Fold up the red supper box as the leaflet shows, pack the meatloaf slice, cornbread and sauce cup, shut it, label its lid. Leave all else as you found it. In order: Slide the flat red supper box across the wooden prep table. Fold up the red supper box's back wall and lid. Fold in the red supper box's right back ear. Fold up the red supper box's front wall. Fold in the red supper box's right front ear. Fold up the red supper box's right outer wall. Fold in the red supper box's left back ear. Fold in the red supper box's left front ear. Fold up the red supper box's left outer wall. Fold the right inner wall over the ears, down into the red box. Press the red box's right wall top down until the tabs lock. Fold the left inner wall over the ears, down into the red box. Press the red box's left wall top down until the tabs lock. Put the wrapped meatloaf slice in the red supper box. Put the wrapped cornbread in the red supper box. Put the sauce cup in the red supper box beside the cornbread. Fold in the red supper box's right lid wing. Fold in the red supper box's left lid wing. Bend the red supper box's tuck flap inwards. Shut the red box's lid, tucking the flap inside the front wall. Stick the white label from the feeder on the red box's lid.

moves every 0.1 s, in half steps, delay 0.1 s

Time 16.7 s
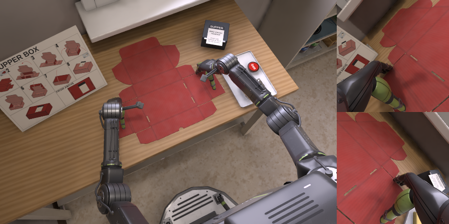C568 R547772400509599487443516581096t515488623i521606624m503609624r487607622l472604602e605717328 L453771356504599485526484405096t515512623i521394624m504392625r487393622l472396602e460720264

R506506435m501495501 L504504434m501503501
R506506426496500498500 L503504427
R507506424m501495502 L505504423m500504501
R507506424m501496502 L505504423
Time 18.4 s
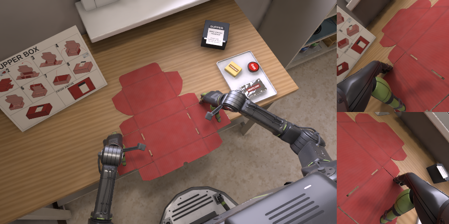C568 R549772363509599488443515581096t515488623i521606624m504606625r487607622l472604602e625728312 L456771319504599485526484405096t515512623i521394624m504394625r487393622l472396602e450728227

R504496506496498498500m500497501 L492486507496502498500m500506500
R505484518496494498500 L488470516498502499500t500494501i500506501m500505500r500505500l500503502
R504474529496494498500 L508466517505502503500t500495501m501500500r500504500l500503502
R504470529500494500500m499502500 L537472511512502503500t500490502i500505501m500502500
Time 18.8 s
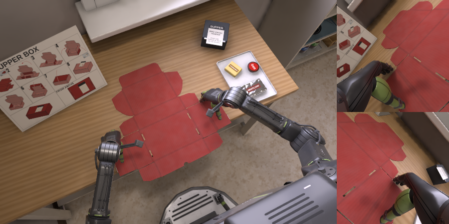C568 R550768367510598486440517578096t515488623i521606624m505604626r487607622l472604602e625725315 L456766322503599487525486404090t515505625i521401625m504400625r488400622l472400605e449727230

R506478529503488504500m499503499 L571482500520500505500t500497500i500501500
R509488533506480507500 L596490494527498508500t500494501i500503501m500503500
R513494535508476511500 L605494492529498509500t500504499i500498499m500501500
R513496535508476512500 L607492493528498506500
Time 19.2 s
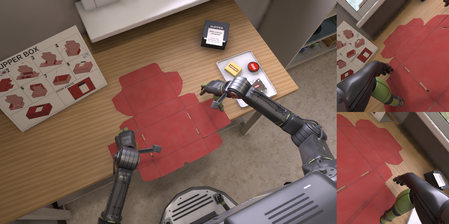C568 R552765375506599492428510569096t515488623i521606624m504606625r487607622l472604602e627722318 L476763322498600506526506404084t515502625i521403626m504402625r488401622l472401605e457734225

R512498536508476512500 L606494494528498506500i500498499m500499500
R512496536509476513500 L603498497527498508500e566534482
R513496535509476513500 L594502506525498507500e565530493
R513496535508476511500 L585506516522498506500e568528501
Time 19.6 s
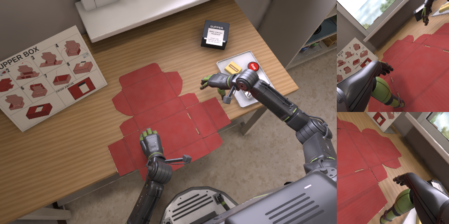C568 R554765383498600498416499555096t515488623i521606624m504607625r487607622l472604602e629719319 L498763323493596525527526408088t515505624i521401625m504401625r488401622l472401605e472741222

R512498536508476511500 L584512519519498507500e570524506
R512498536509476513500 L583514521519498507500e570518506
R512498536509474513500 L583512521520498505500e570514506
R509498533508476511500 L577510518520498505500e565512508
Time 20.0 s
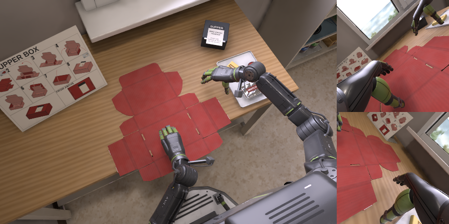C568 R556764391490599503409490540096t515488623i521606624m504607625r487607622l472604602e628717322 L513765328488592537528539412088t515505624i521401625m504401625r488401622l472401605e487746223

R504498520506486507500 L549506509512498503500e540506505
L514502502
hold
R499500497
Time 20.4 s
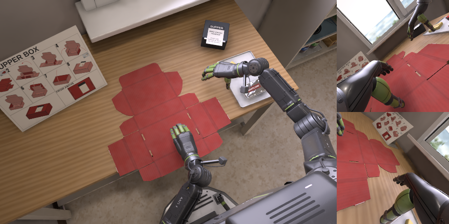C568 R557764394487599505407486534096t515488623i521606624m504607625r487607622l472604602e626717323 L520766330487590541528543414088t515505624i521401625m504401625r488401622l472401605e492746224

hold
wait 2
R500498496 L498502499
hold
L498500499
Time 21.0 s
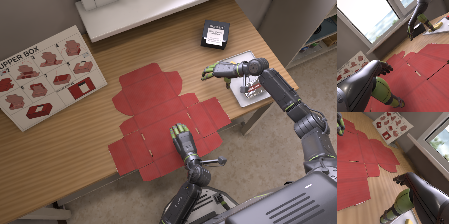C568 R557764394487599505407486534096t515488623i521606624m504607625r487607622l472604602e626717323 L519766330487590541528543414088t515505624i521401625m504401625r488401622l472401605e492746224

hold
hold
Rt517509501i501507497m500487501r500492501l500492504
Rt516517502i502506497m500485501r499485503l497488506
Rt512533503i503506497m499486501r497485503l496487506
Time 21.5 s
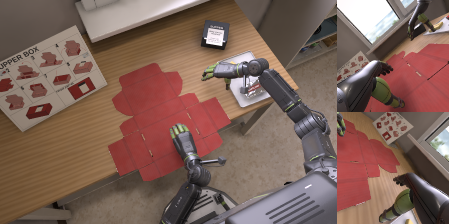C568 R557764394487599505407486534092t528496625i522609623m504596626r487599623l471598606e626717323 L519766330487590541528543414088t515505624i521401625m504401625r488401622l472401605e492746224

Rt502534500i502506497m499485499r496485501l497487505
Rt500537495m500485498r498485500l498486504
Rt501535490m502486498r500485500l499486503
Rt501533486i501506497m502486497r501485499l500486502
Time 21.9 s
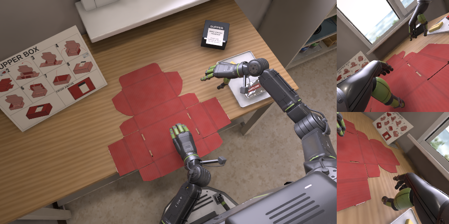C568 R557764394487599505407486534041t530539622i523611622m504579624r484580624l467581612e626717323 L519766330487590541528543414088t515505624i521401625m504401625r488401622l472401605e492746224

Rt501530481i501506497m501486496r502486498l502487501
Rt500527479i501506497m500487495r502486497l504487500
Rt500523477i500506497m500487495r502486496l505488499
Rt500516483i500506497m500488494r502487495l505488498
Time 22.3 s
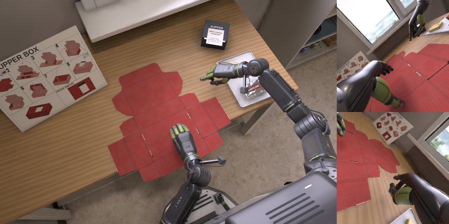C568 R557764394487599505407486534000t531574598i524614621m505562619r486562621l471564612e626717323 L519766330487590541528543414088t515505624i521401625m504401625r488401622l472401605e492746224

Rt500509489i500506497m500488493r502487494l505488497
R500506500i501506496m500489492r502488494l504488497 L499502497
R497532507503496508500i501506496m500490492r502488493l504489496 L499510497502500501500
R491558514507492519500t503500499i501506496m501490491r501489492l503489495 L499518497504500502500
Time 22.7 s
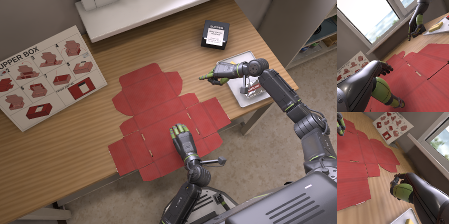C568 R557767395484599505407483533000t531583588i525620618m505548610r489546614l477550609e625718323 L519767330486590542528544415088t515505624i521401625m504401625r488401622l472401605e492746224

R489572515507490523500t504500499m500491491r501489492l504489495 L499524497
R491568515508492521500t504500499i500506497m499492491r501490491l506490494 L500524496502500501500
R494542508506494511500t504500498i500506496m500492490r500491491l507491494 L500526496504500502500
R491514500t504500499i500505496m500493490r502491490l507493495 L500524496
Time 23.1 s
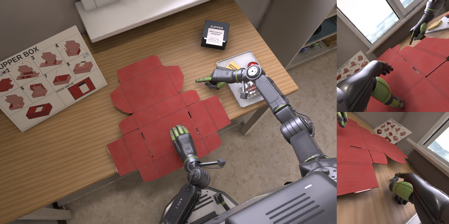C568 R554779398470595509409468526000t536583586i525626614m504537598r490533602l475539604e614722323 L519771330486589544527546416088t515504625i521401625m504401625r488401622l472401605e492747222

R473510492500498500500t504500499i501506495m501494490r502492490l508492493 L501516498
R445506485500496500500t504500500i501505496m501495490r502493490l509495494 L500506500
R430504485500496500500t496499502i501505496m501496490r501494490l508498496 Lt500502499
R425502485499496502500t492500502i500505495m500497491r500497492l506499497
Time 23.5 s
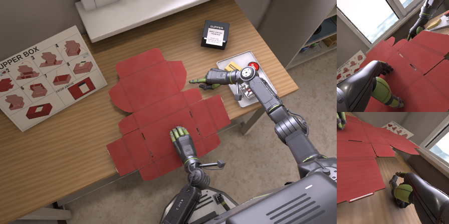C568 R544780396469595508408468524000t540583586i526631610m506530585r492524590l482529595e608722323 L520773330485589544527546416088t514504624i521401625m504401625r488401622l472401605e493747222

R427502486499496502500t491500502i500505496m500499494r500499494
R434502485500496500500i500506494m500501495r500500495 Lt501502500
R460500490i501507492m500502496r500500496 L496500505489500495500
R487500494i501506494m500502496r499501496 L494498508474500490500
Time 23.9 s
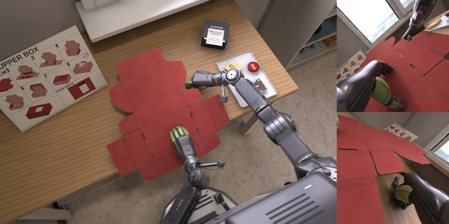C568 R531780394469595507408468522000t531584588i526637603m506530578r492523583l483528594e600722324 L519773330487590541528543414090t515506624i521401625m504401625r488401622l472401605e493747223

Ri501506493m500502496r499501496 L495498511467500489500
R502500496m500502496r500501496l504501500 L498496510467500491500t500499500
Ri501504495m500502497r500501495 L496496503468500492500
R501498494501498498500i501504495m500502497r500501495 L499498497467500489500t499499500e499492544
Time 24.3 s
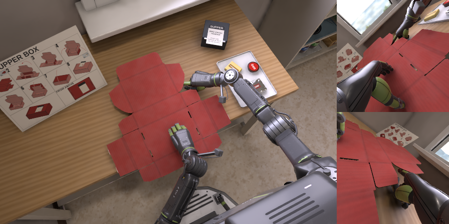C568 R531780393469595507408468522000t531583588i527641600m506532573r492525578l484528594e601723323 L519772331494598518530519407090t516506624i521401625m504401625r488401622l472401605e494746232

R501498494m500502497r500501496l504501499 L499500493466500488500t499499500e489490548
R500498496498500499500i501504495m500503497r500501496 L499504488467500489500e483488547
R500498496i501504495m500503497r500502496 L500516487471498491500m501504501e489490533
Ri500504494m500503497r499502496 L501526487477498494500m500507502
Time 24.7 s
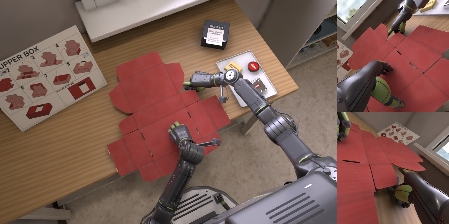C568 R531781392470595507407470521000t531583588i527646594m506535569r492527572l485528593e602723323 L519771329501600497531497405092t515505624i521401625m504394623r488401622l472401605e492743242

R499496497i500504494m500503497r499502496 L502526490485500495500m500510503
Rm500503497r499502496 Lm500512503
Ri501501497m500503497r500502496l503500499 Lm501512503
Ri502500499r500502497 Lm501512503
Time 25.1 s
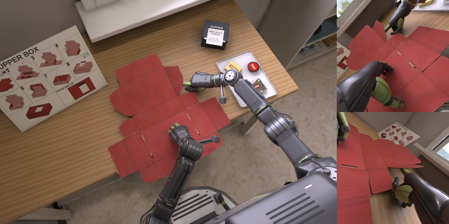C568 R531780392470595507407470522000t531583588i526648592m506539565r491529567l486528593e602723323 L519772329502600494531493405091t515505624i521401625m503397624r488401622l472401605e492743243

R499490497502498501500i503498502r500503497 L501518489m501513503
R497466492501484498500i503494507r500503497
R497442488500470496500i502493508r499503497 Lm501513502
R494434484499464497500i502494507r499503497 Lm501511502
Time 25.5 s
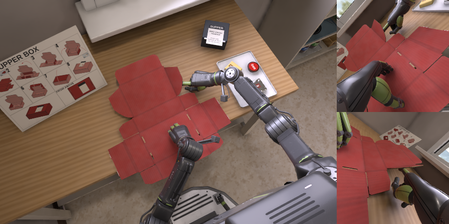C568 R531774391472596503405471511000t531583588i527640600m506540564r491533563l487528593e602720326 L519772329502600494531494405088t515505624i521401625m503402625r488401622l472401605e492743243

R492440479499464502500i501497503r499503497l501501500
R493450472499462502500i500502499r500503497 Lm502508502
R495460467501462498500i500509490r500503498e494474522 Lm502505502
R494468462501462498500i500511489 Lm503503502
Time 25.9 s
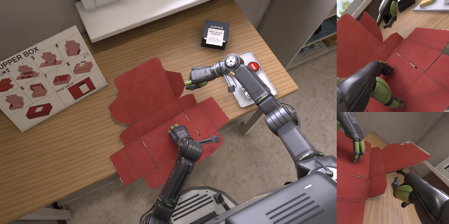C568 R530763385473596496405472485000t531583588i525636605m506540564r490537559l487528593e601714330 L519772329502600493531493405084t515505624i521401625m503410625r488401622l472401605e492743243

R494474460502462496500i502510489 Lm503499502
R493484453502462492500i505509488 Lm503496502
R492494450503464488500i508503495 Lm503495502
R492500450508470484500i510503495 Lm503493502
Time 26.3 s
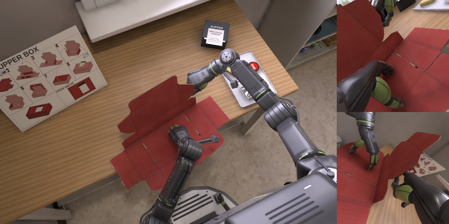C568 R529759376480597490412478459000t531583588i527646594m506540564r490538559l487528593e599712332 L519772329502600493532493405084t515505624i521401625m504409625r488401622l472401605e492743243

R490502456512478479500i509503495 Lm503492502
R490504460514484474500i505503495 Lm503490501
R490508464517486473500t500499498i499504494 Lm503489501
R492518474520488472500t501497500i492502497 Lm503488501
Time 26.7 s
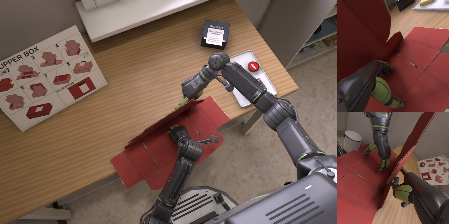C568 R528760367499600500416499446000t531582588i533650588m506540564r490538559l487528593e599712332 L519772328502600493532493405085t515505624i521401625m504408625r488401622l472401605e492743243

R493532481518492471500t500496501i489500500 Lm504487501
R497542479514498480500t500498500i488495507 Lm504487501
R504542473510504489500t499501496i497492510 Lm504486501
R507542475t499506491i503494508 Lm503485501
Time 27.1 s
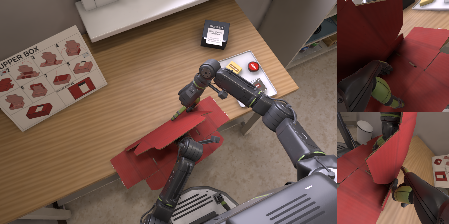C568 R530767363513599510418517445002t531576588i521645594m506540564r490538559l487528593e599714331 L519772328502600493532493405087t515505624i521401625m504405625r488401622l472401605e492743242

R504536478501504498500i506497504 Lm503485501
R498532481i510496506 Lm503485501
Ri510493509 Lr500498499
Ri510491511 Lm504485500r500497499
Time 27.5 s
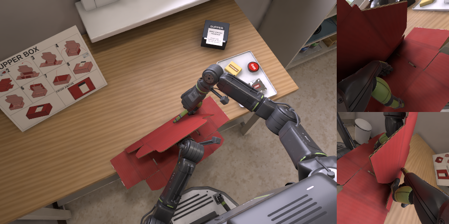C568 R531769363511599508417514446001t530577584i521647593m506540564r490538559l487528593e601715330 L520772328502600494532493406087t515505624i521401625m504404625r488403622l472401605e492743242

R492520485t499506496
R488504497502500496500i510492509 Lm504484500r499496499
R483488508499502502500i510494507 Lr499496499
R479480517495506511500 Lm504484500
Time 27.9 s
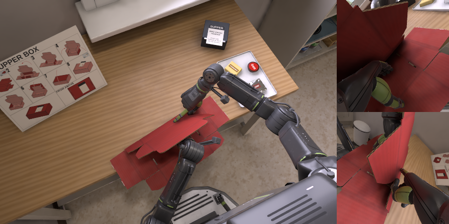C568 R529767363509600505416510447000t529581584i525642599m506540564r490538559l487528593e600715330 L520772328502600494532493405088t515505624i521401625m505402625r487400621l472401605e492743242

R485482522492510516500i504503496 Lr500501500
R490488526490514522500i499504495 Lm501484500
R491496524489516524500i496504495
R489502524491514520500i497502497
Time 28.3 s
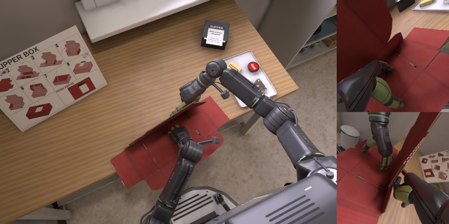C568 R526764368493600497411492456000t529583580i528644596m506540564r490538559l487528593e599715330 L519772328502600493531493405089t515505624i521401625m505401626r487401621l472401605e492743242

R487508523493512515500i499500500 Lm501485499
R488510521497508507500t501500500 Lm500486499
R489510519498506504500i501499502
R489510519498504504500
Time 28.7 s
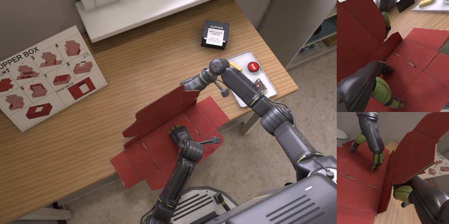C568 R523766372486599494409484463000t530583580i527644596m506540564r490538559l487528593e596715330 L520772328502600493531493405089t515505624i521401625m505401626r487401621l472401605e492743242

R495510520i500499501
R514508526504502497500 Lm500486499
R539508536503502493500
R562510542506502487500t499500500
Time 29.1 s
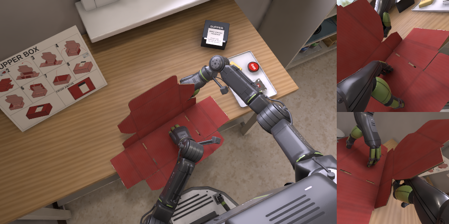C568 R526767378487599495408486464000t530583580i527643597m506540564r490538559l487528593e594712332 L520772328502600494531493405089t515505624i521401625m504401626r487401621l472401605e492743242

R572508545508500484500
R573502543507500479500 Lm500487498
R568496538507502475500
R563492531509506471500
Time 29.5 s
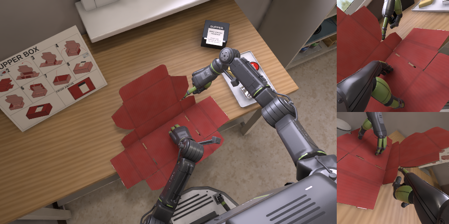C568 R544767388505600501406505466000t529583580i526644596m506540564r490538559l487528593e597707335 L520772328502600493531493405089t515505624i521401625m504401625r487401621l472401605e492743242

R560488528511506467500e532480508
R561486526513506467500i501499501e531478514 Lm500487500
R554488525513506468500
R533494515507504481500 Lm500488500
